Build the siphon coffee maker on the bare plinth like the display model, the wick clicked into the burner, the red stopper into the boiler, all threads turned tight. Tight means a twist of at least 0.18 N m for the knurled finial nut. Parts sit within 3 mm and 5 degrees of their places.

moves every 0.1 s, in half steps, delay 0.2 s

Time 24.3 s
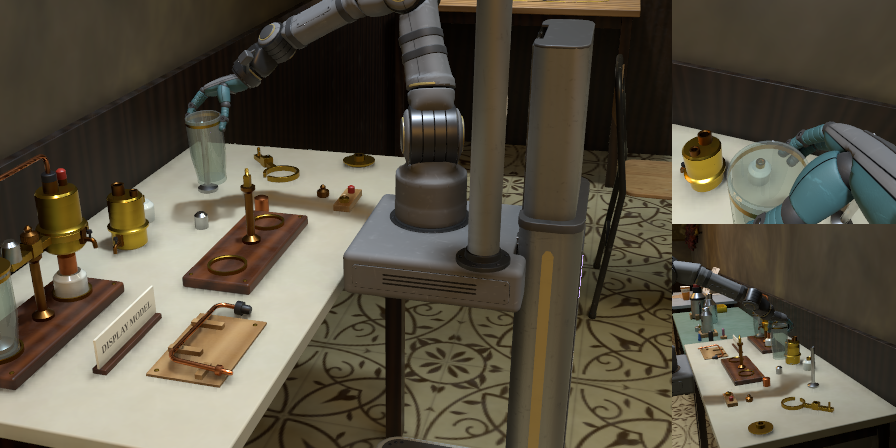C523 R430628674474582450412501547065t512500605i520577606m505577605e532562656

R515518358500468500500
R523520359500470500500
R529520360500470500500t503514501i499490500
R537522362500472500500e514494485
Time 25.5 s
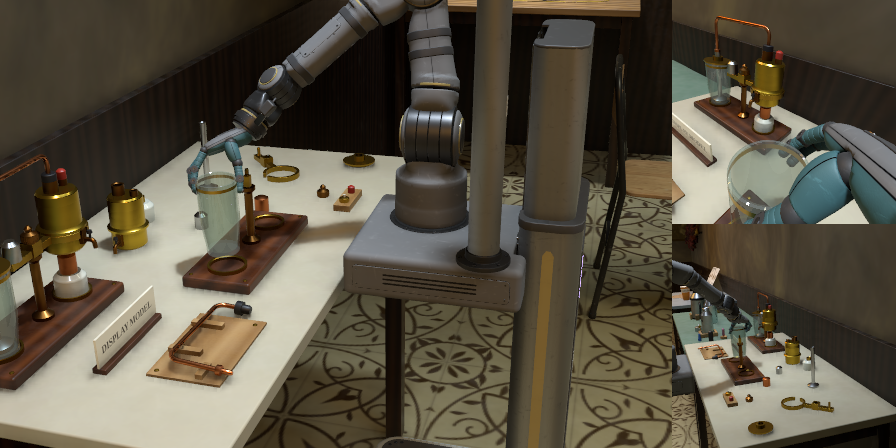C523 R444639613498583444400500503065t514499605i520577605m505577605e536558650

R505506489
hold
Rt501516500i500488500m500493499
R499498502
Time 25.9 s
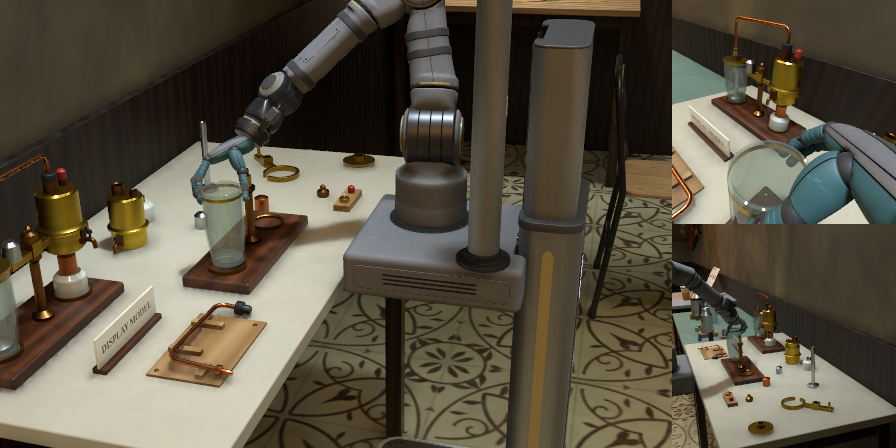C523 R446640609502582443400500497065t513499605i520577605m505577606e535559652

hold
hold
hold
R498498504
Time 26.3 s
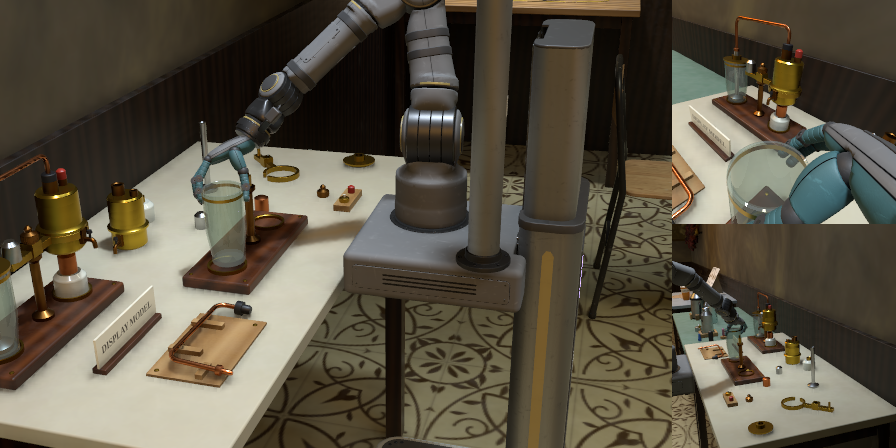C523 R446640609502582443400500497065t512499605i520576605m506576606e535559652

hold
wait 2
R497500505497500501500
R496502507
R496504509496500500500
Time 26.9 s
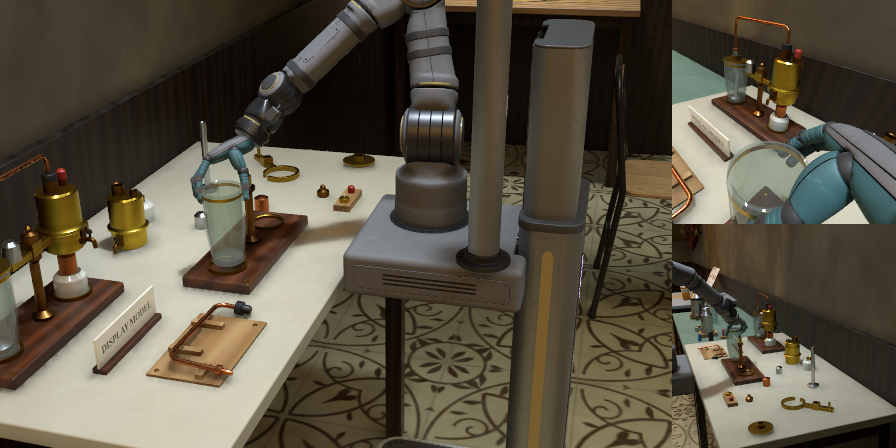C523 R446640609502582443400500498065t512499605i520576605m506576606e535559652

R496504507496500500500
hold
hold
R499504502
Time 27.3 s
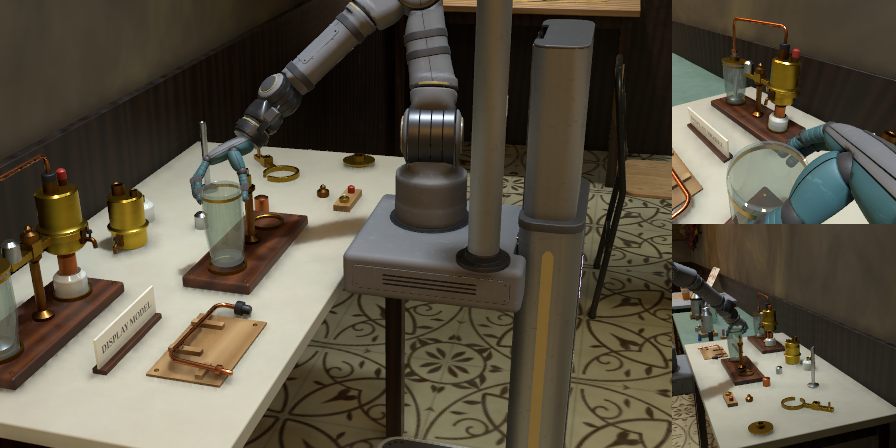C523 R445641610501581441400500498065t512499605i520576605m506576606e534561655

R500510500
R500514500
R499516502
Rt503517500i499490500m499495500
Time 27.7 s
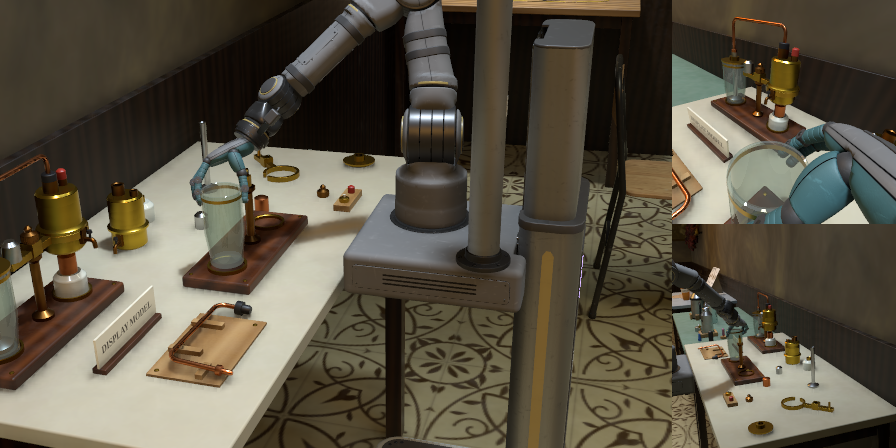C523 R445642610501581441400500498065t512499605i520576605m506576606e534561656

R499506502
hold
hold
hold
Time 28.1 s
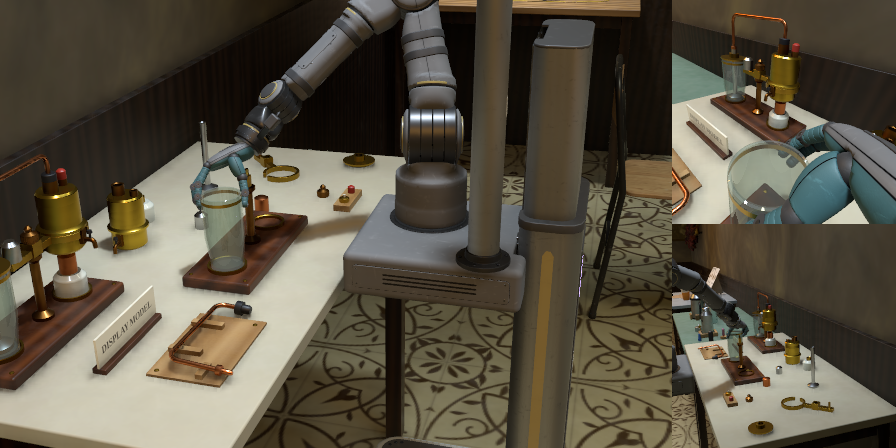C523 R445644610501581441400500498065t513499604i520577605m505576606e533563658

R499500502t501508501i500494501m500497500
Rt499500500i500499500m500499500
Rt500499500i500501500m500501500
Rt500499500i500502500m500502500
R500498500t500499500i500503500m500503500
R499494502t500498500i500503500m500503500
R499484506t500492499i500508500m500509500
R498472513
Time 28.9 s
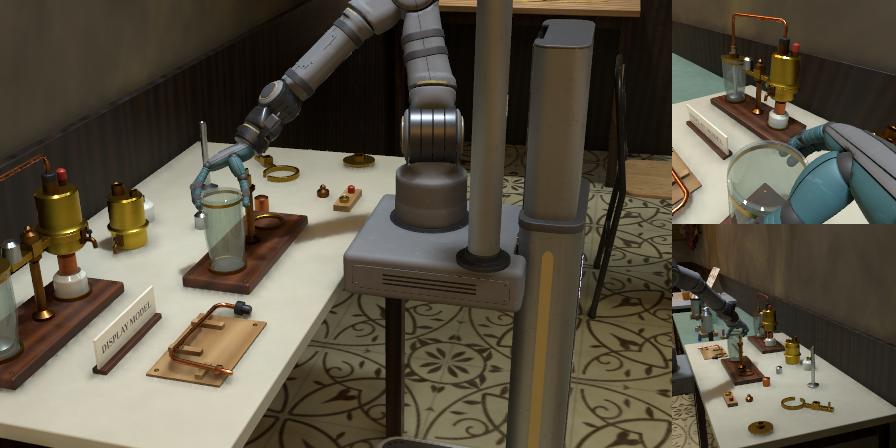C523 R445644610501581441400500498071t513496604i520580605m505579606e533562658

R499460520
R498452526t500501500
R498454530500506500500
R499458538498514499500
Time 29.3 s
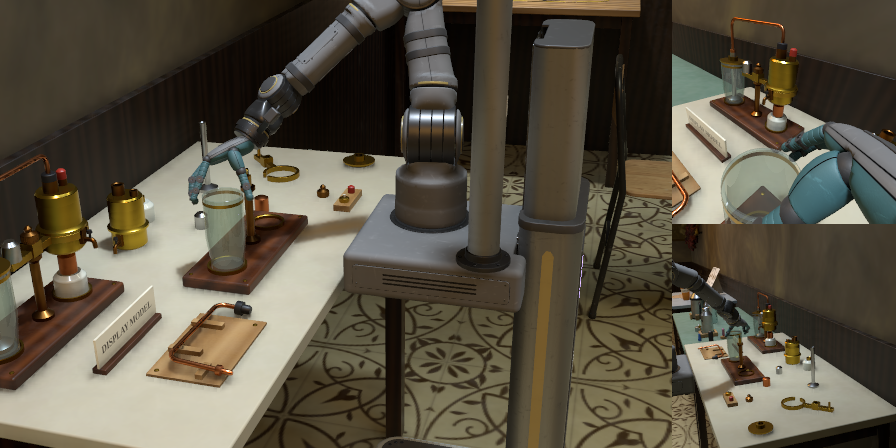C523 R445640612501581441400500498081t513489603i520587605m505587606e535561655

R498466557497524501500
R496470581497536501500
R493476608497542501500e538496483
R492480625496548500500e531496482
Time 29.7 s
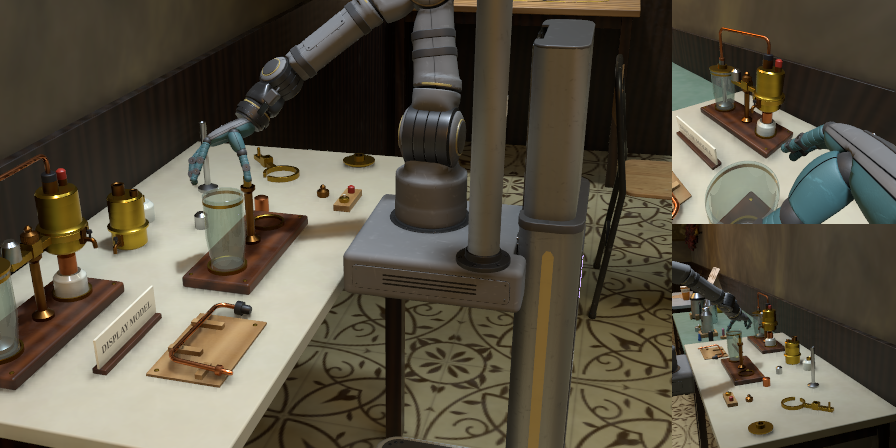C523 R445634617498580441400500503081t513491603i520586605m505587606e540558650

R490486638496548500500
R488488641497550501500
R487492643497548501500
R487494643497548501500
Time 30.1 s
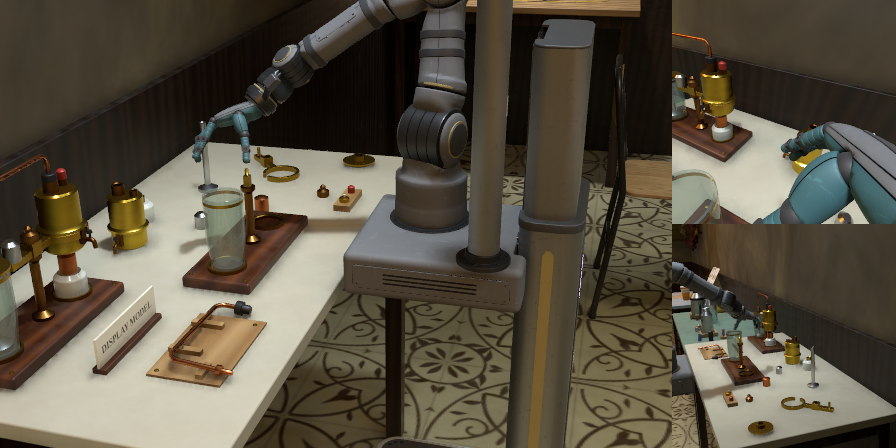C523 R443630638481579442405500531081t513491603i520586605m505587606e545558647

R486496645497548501500
R486498645497548501500
R486498645499548502500
R485500642499548502500
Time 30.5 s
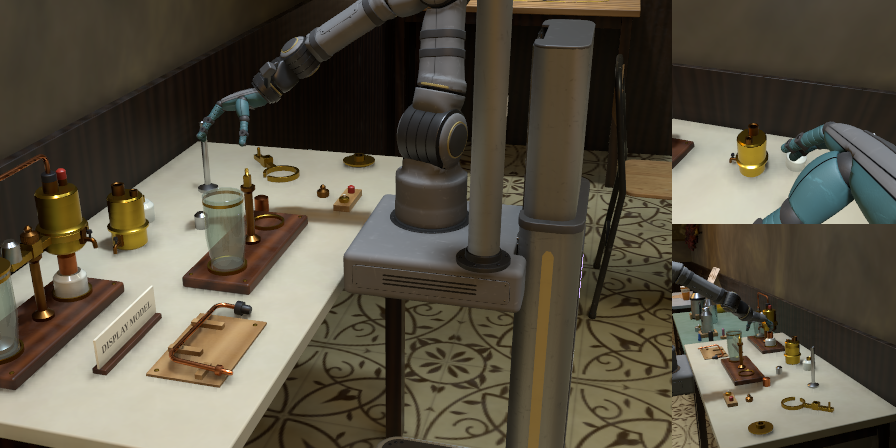C523 R441629658468578446414500552081t513491603i520586605m505587606e544558647

R484502641499548502500
R484504641498548504500
R481504642498550504500
R480506640498550504500
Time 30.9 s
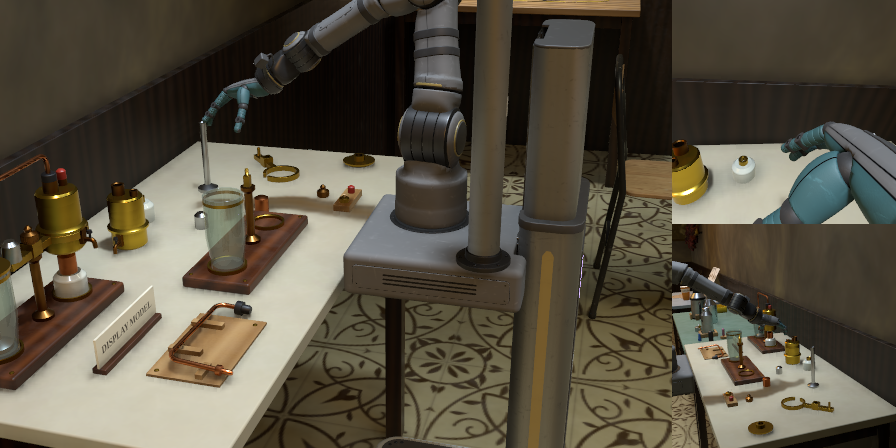C523 R438629684453577457433500574081t513491603i520586605m505587606e539560652

R479510632499550502500
R477512623499550502500
R478514603501546503500
R477514582501542503500
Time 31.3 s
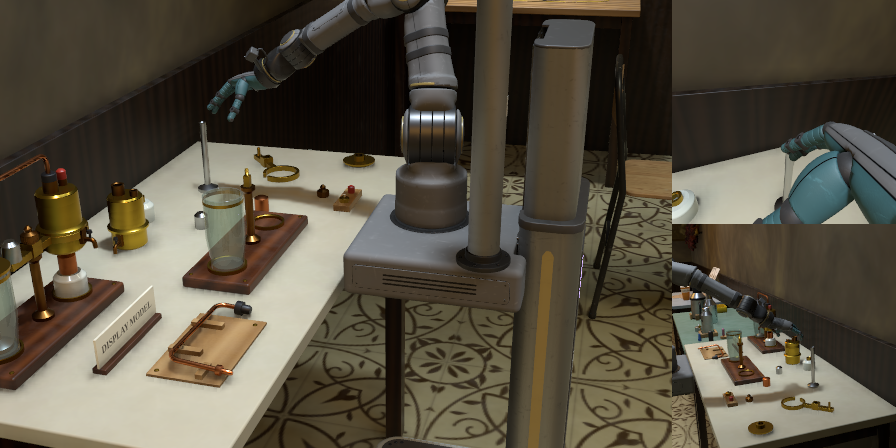C523 R435630706441575470455501589081t513491603i520586605m505587606e531562657

R480514555501534503500
R484512532502524501500
R489508513502514501500
hold
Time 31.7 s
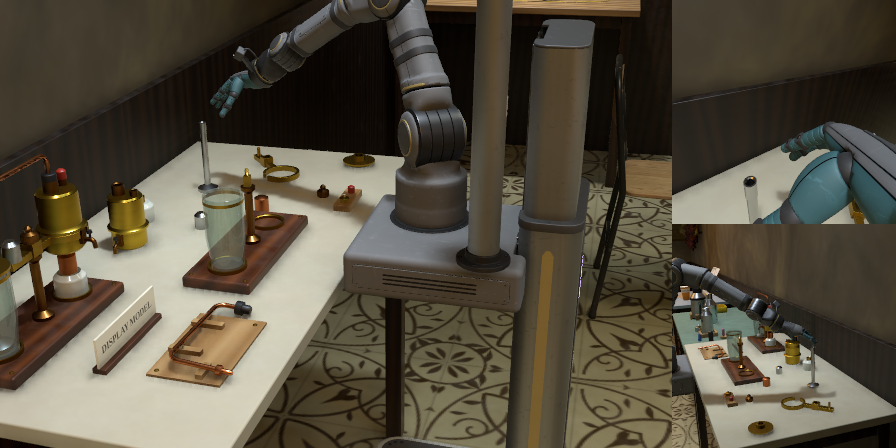C523 R431632719436574482474500596081t513491603i520586605m505587606e524564657

R497502501500504500500
R500500500
hold
hold
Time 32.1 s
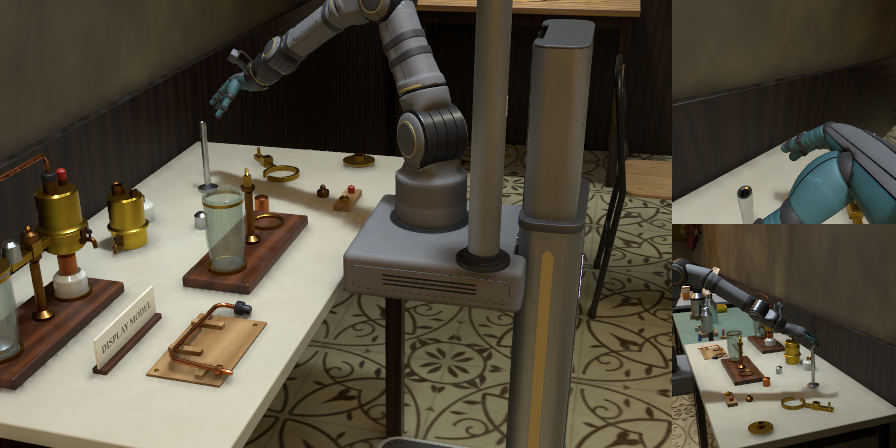C523 R430633721434574487480500598081t513491603i520586605m505587606e520564656

hold
hold
hold
R501500498
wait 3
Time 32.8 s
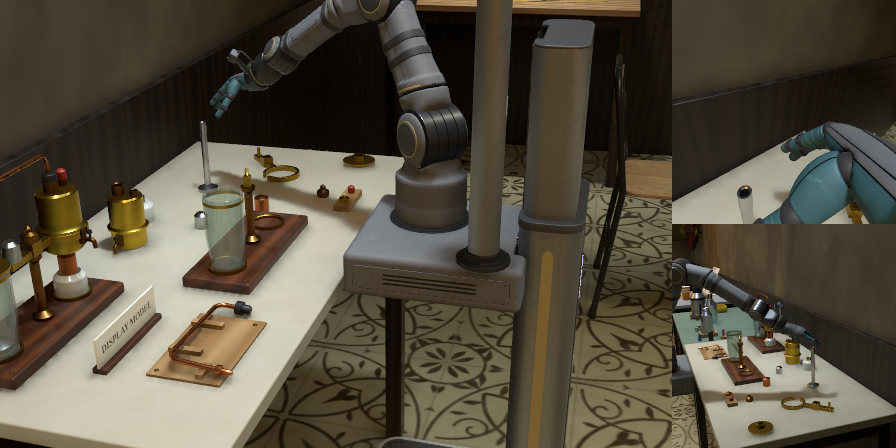C523 R430633721434574487480500598081t513491603i520586605m505587606e520564655

R492510498t500507501i500499500m500499499
R484518496t500512501i500493500m500493499
R472530493t500515501i500490500m500489500
R466536492500498500500t499513500m500488500
R468538493t499512500i500492499m500488500
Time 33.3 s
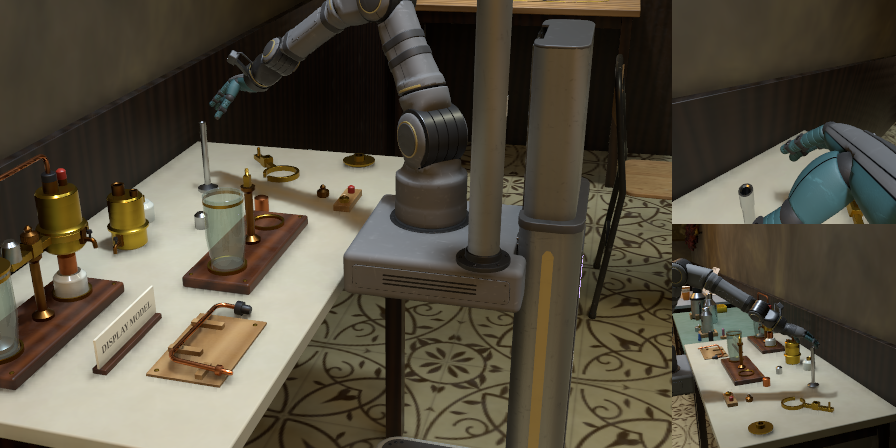C523 R430634720434574487480500598075t513497604i520583606m505585605e520564656

R472534493t500507500i500490500m500488500
R476526495i500498500m501500500
R480522495t501508500i500499500m500499500
R486514497t500501500i500499500m500498500
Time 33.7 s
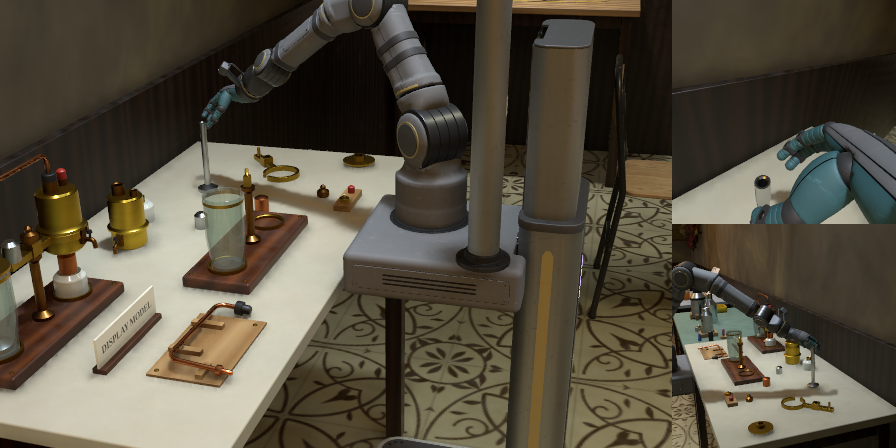C523 R424640719435574486480500598045t513512605i520570606m505569605e515568659

Rt500501500i500496500m500495500
Ri500496500m500495500
Ri500496500
Rt500507499m500497499
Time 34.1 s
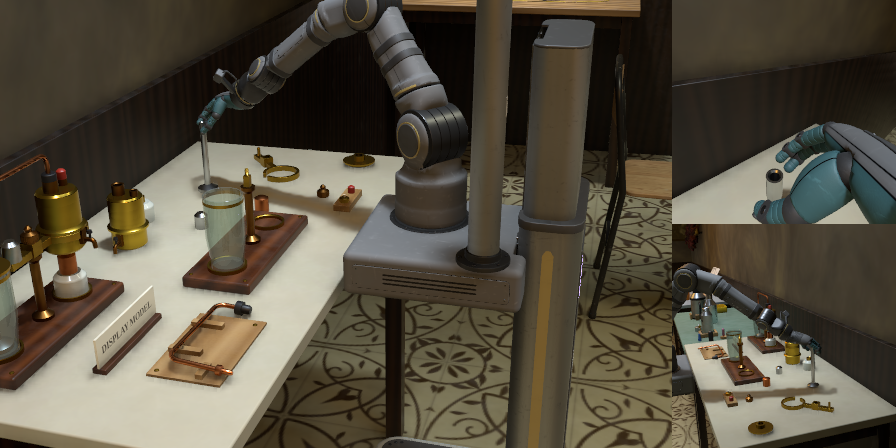C523 R422642719435574486480500598041t513514605i520568606m505567605e514569659

Rt499500500m500499500
Rt500504500i500494500m500495500
Rt500503500
Rt500504500i500494500m500495500
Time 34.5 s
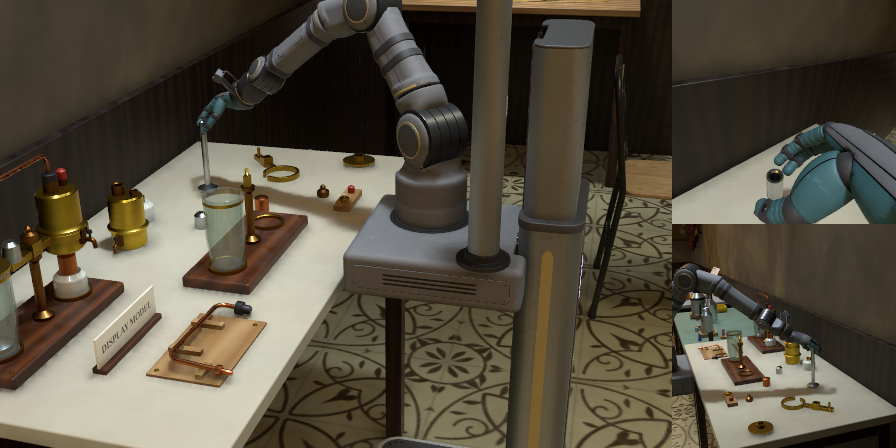C523 R422642719434574486480500598035t513517604i520565606m505564605e514569659

Rt500504500i500494500m500495500
Rt500504500i500494500m500495500
Rt500504500i500494500m500495500
Rt500504500i500494500m500495500
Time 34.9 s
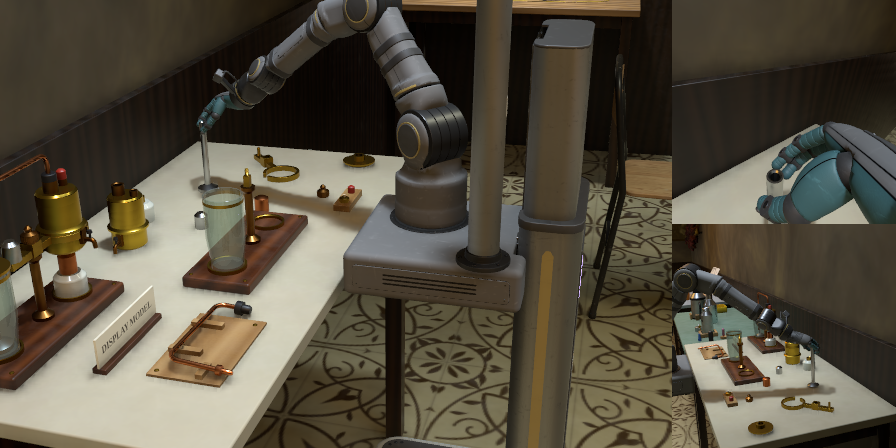C523 R422642719434574486480500598024t513521604i520557606m505558605e514569659

Rt500504500i500494500m500495500
Rt500504500i500494500m500495500
Rt500504500m500495500
Rm500495500
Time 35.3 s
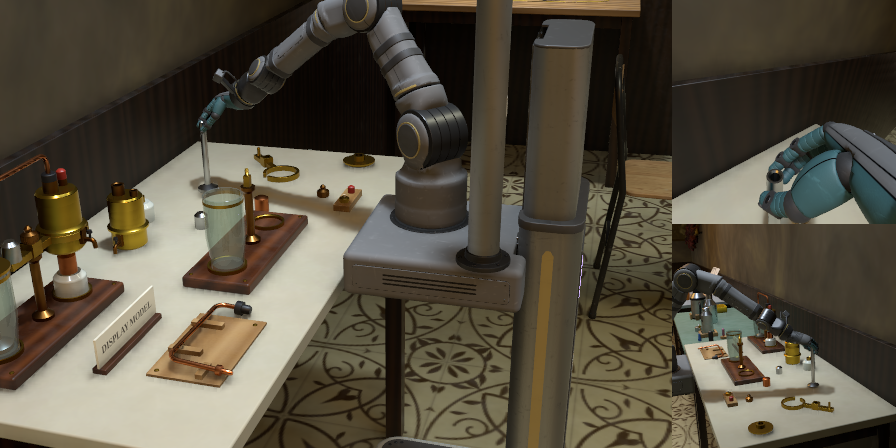C523 R422642719434574486480500598015t513524605i520551606m505553605e514569659

Rt500507498i500496498m500498498
Rt501513495i499493497m500495497
Rt501518493i498492496m499494496
R500494500m499493497
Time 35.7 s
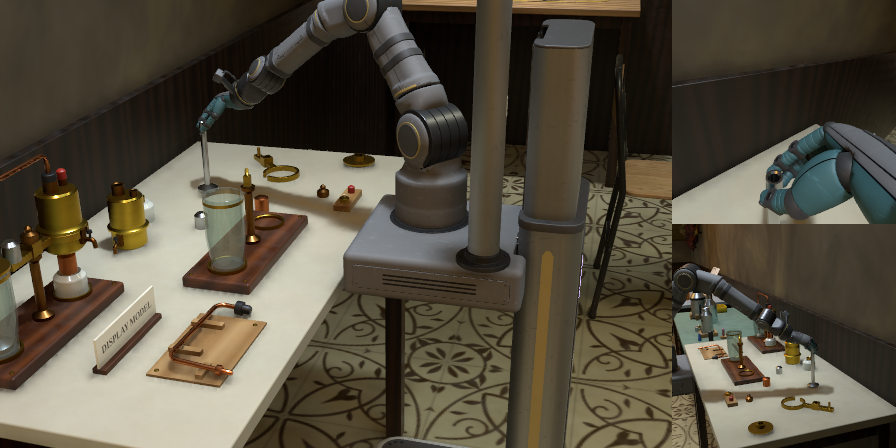C523 R422642719434574486480500598010t513526605i520548606m505549606e514569659

R501482498500496500500i498492497m499492496
R504470497500490500500
R507458495501480498500
R513450487499470497500
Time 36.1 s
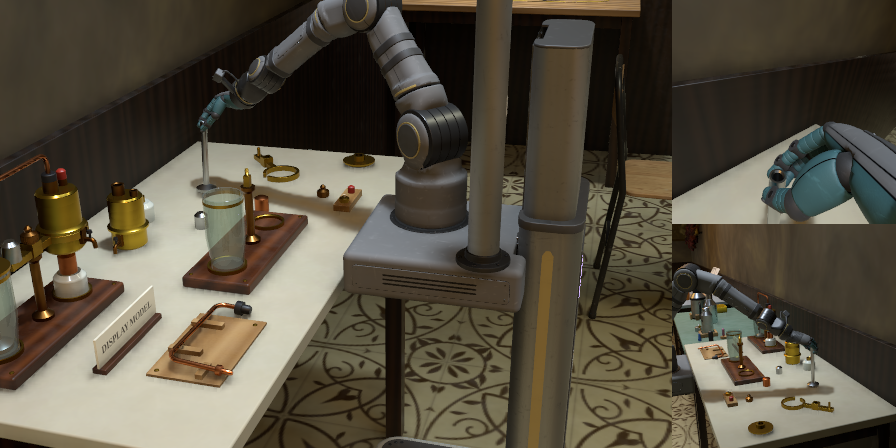C523 R422641718435574486479500598007t513529604i519547605m505550605e515568659

R519442476499460497500
R527438464501454498500
R533438456502450496500
R536438446502450496500
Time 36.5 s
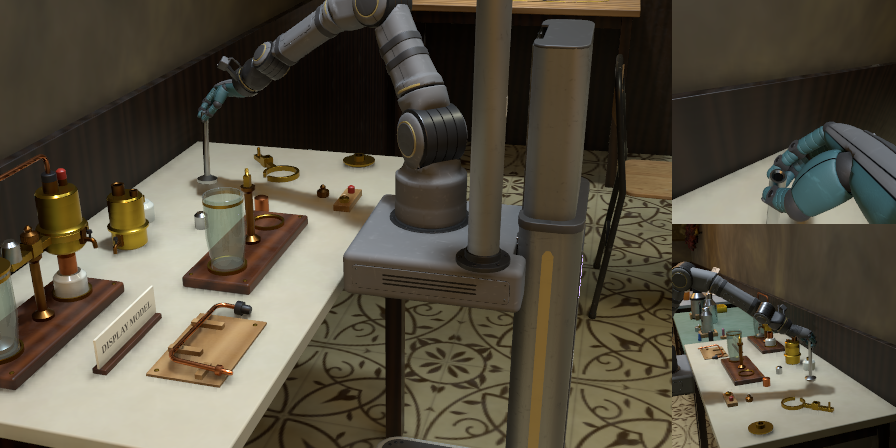C523 R424633716439575476463500593007t513528604i519547605m505549604e522567661

R538440441502448496500
R539442435501448498500
R539442430501448498500
R540442424501448498500
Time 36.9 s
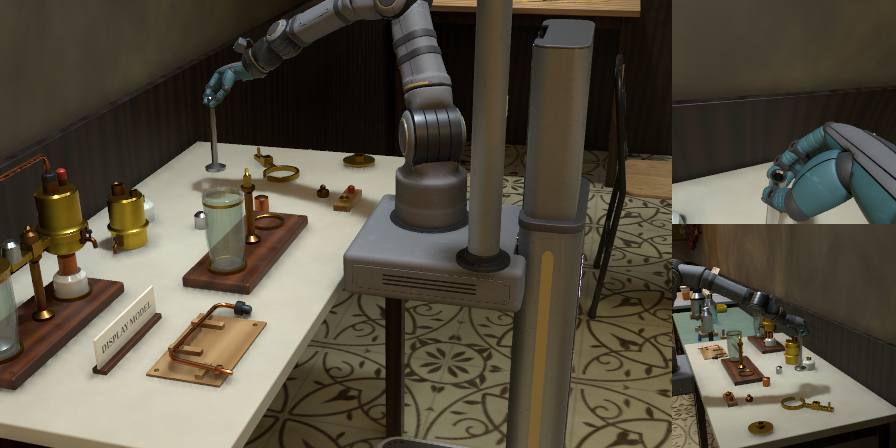C523 R430624707449577461440500580007t513528604i519547605m505549604e530564659

R540442419502448496500
R541444413504448497500
R541444409502448496500
R542444402503448499500
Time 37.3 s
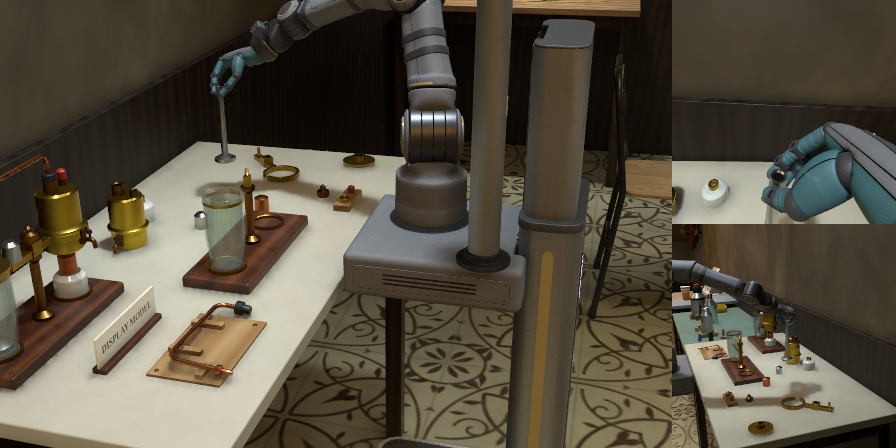C523 R436616696460578451422500563007t513528604i519547605m505549604e534561655

R540442397501448498500
R539442390501448498500
R536440382501448498500
R533442376503450499500
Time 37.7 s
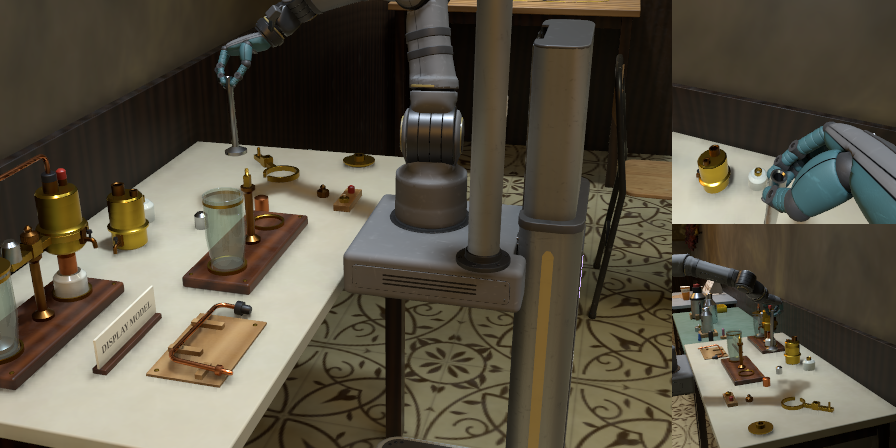C523 R443607681476579444408499539007t513528604i519547605m505549605e536558647

R531442370503450499500
R525444365503452499500
R519448362501454498500
R511452360501456498500
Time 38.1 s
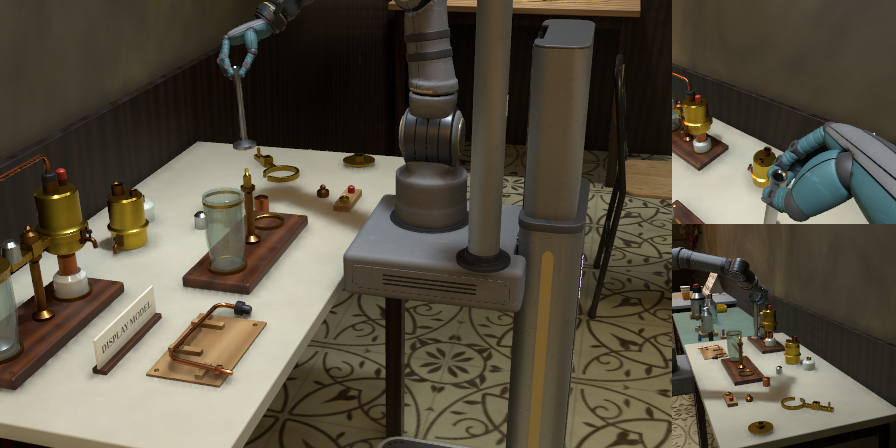C523 R450597660494581442400500509007t513528604i519547605m505549604e532554628

R505456360500458500500
R497464358500462500500e494512426
R486476357502464501500e498512437
R474496362500468500500e497512452
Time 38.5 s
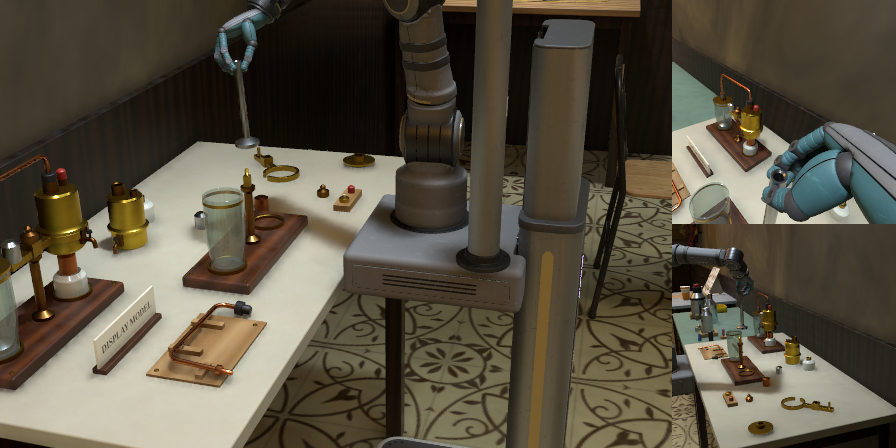C523 R452590638509582443401500485007t513528604i519547605m505549604e530556615

R466522374500472500500
R465542400500478500500
R472554435
R482552464499492502500
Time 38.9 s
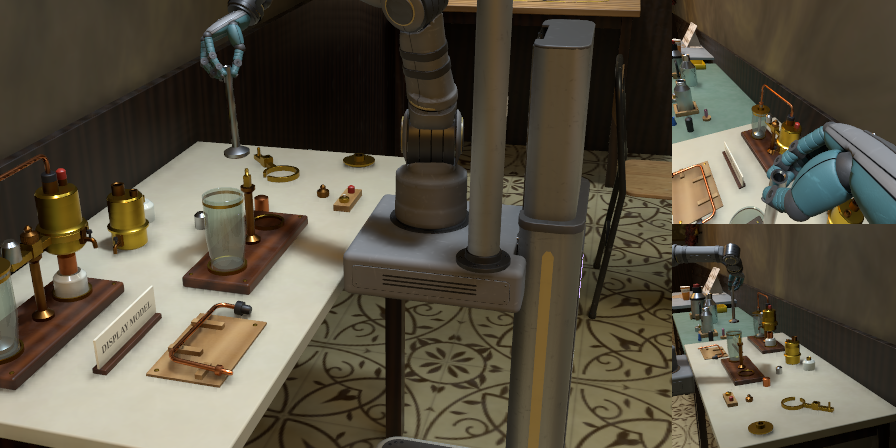C523 R449590616518582446405500468007t513529604i519547605m505549605e529557609

R489546486
R496532496
hold
R499506502
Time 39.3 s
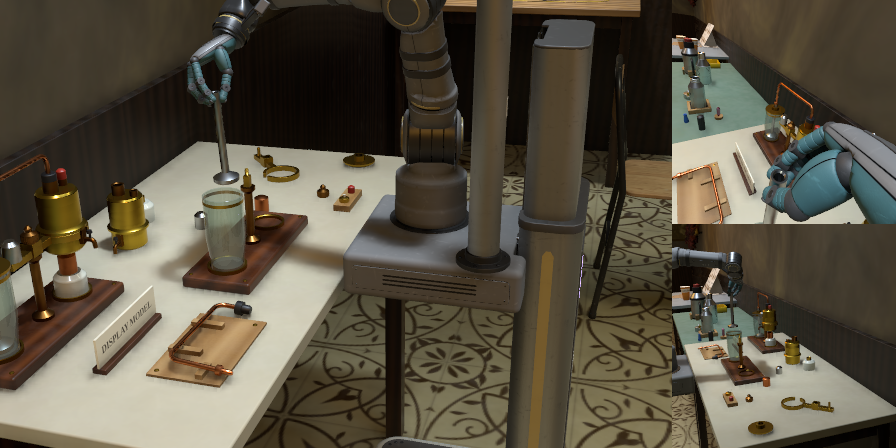C523 R446597609521582447407500464007t513529604i519547605m505549604e529557610

Rt500515495
hold
hold
hold
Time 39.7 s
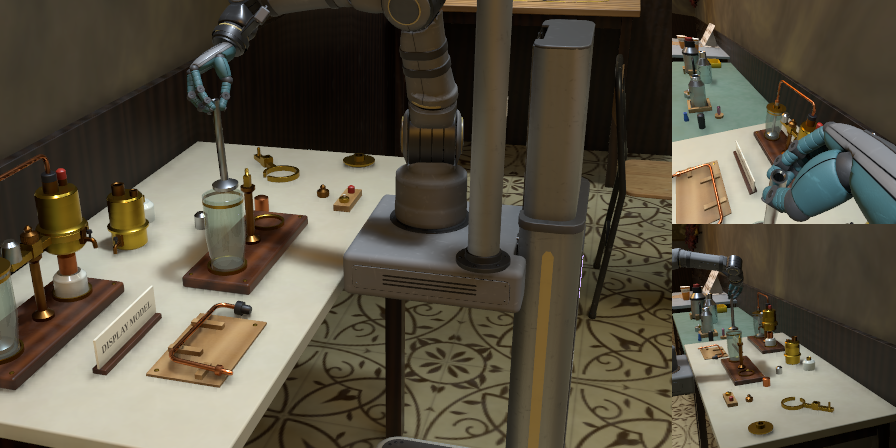C523 R446599609520582447407500464007t513528604i519547605m505549604e529557610

hold
R500498504
hold
hold
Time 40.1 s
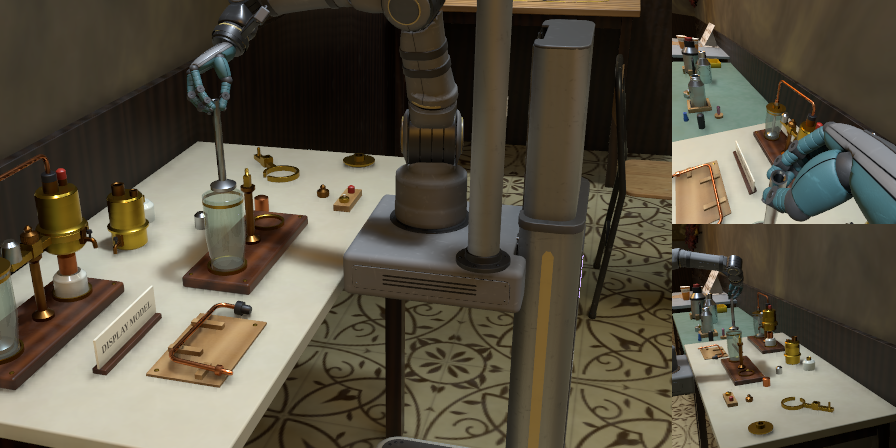C523 R446599609520582447407500464007t512528604i519546605m505549604e529557610

hold
hold
R496502498
R496504494e496502494
